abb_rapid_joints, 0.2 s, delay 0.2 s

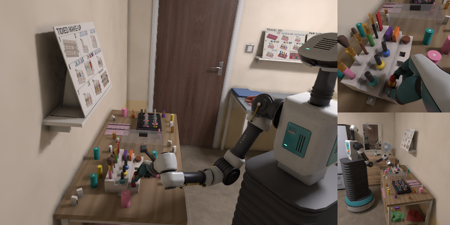R joints 23 5 87 -39 -92 128, 522 -402 61, 58 -23 -78, -51 -85 -13, 7, tips 15 32 125, 15 62 126, 6 45 63, -10 42 56, -22 41 51. Torso joints 312. Base. Camera 875 385 751, -50 -78 -39, -86 51 8
MoveAbsJ [22.8,5.0,86.9,-39.4,-92.0,128.4], vmax, fine, tool0;
g_MoveTo 6.7;
Set_thumb [14.9,32.0,124.6];
Set_index [15.2,62.4,125.8];
Set_middle [6.5,45.1,63.0];
Set_ring [-10.4,42.5,56.0];
Set_little [-21.8,41.4,50.6];
Set_torso [312.4];
Set_base [0.0,0.0,0.0];

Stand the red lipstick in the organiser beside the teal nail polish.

MoveAbsJ [21.4,5.0,87.7,-38.9,-90.4,129.2], vmax, fine, tool0;
g_MoveTo 0.0;
Set_thumb [15.3,40.4,122.2];
Set_index [17.2,52.4,122.8];
Set_middle [6.4,45.1,62.9];
Set_ring [-10.6,42.7,55.9];
Set_little [-21.4,41.4,50.5];
Set_base [-0.1,0.1,0.0];
